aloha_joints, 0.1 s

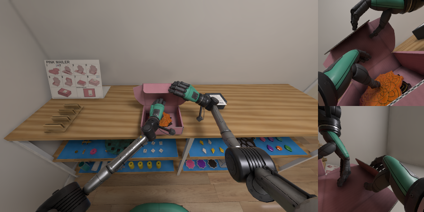R joints 45 9 -3 47 120 -84 -139, 621 -79 206, 58 80 -12, -48 46 74, 52, tips 15 14 124, 21 82 125, 4 80 125, -13 81 121, -28 83 109. L joints 24 12 -44 88 -51 -30 73, 604 -20 81, 72 -17 -67, -65 16 -74, 85, tips 15 2 125, 21 -99 126, 4 -98 126, -12 -98 122, -28 -99 105. Torso joints 285. Base. Head 0 37. Camera 120 0 547, 75 0 -67, 0 -100 0
[0.424, 0.202, -0.774, 1.527, -0.893, -0.527, 1.271, 0.89, 0.015, 0.002, 0.125, 0.021, -0.099, 0.126, 0.004, -0.098, 0.126, -0.012, -0.098, 0.122, -0.028, -0.099, 0.105, 0.789, 0.154, -0.056, 0.821, 2.091, -1.469, -2.435, 0.55, 0.015, 0.014, 0.124, 0.021, 0.082, 0.125, 0.004, 0.080, 0.125, -0.013, 0.081, 0.121, -0.028, 0.083, 0.109, 0.285, 0.000, 0.000, 0.000, 0.001, 0.649]

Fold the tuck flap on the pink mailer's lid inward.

[0.424, 0.196, -0.770, 1.502, -0.915, -0.512, 1.290, 1.00, 0.017, 0.019, 0.120, 0.021, -0.098, 0.126, 0.004, -0.098, 0.126, -0.014, -0.108, 0.120, -0.028, -0.099, 0.105, 0.781, 0.185, -0.093, 0.923, 2.117, -1.416, -2.341, 0.52, 0.015, 0.013, 0.124, 0.022, 0.076, 0.125, 0.004, 0.080, 0.125, -0.013, 0.081, 0.121, -0.028, 0.083, 0.109, 0.284, 0.000, 0.000, 0.000, 0.002, 0.649]
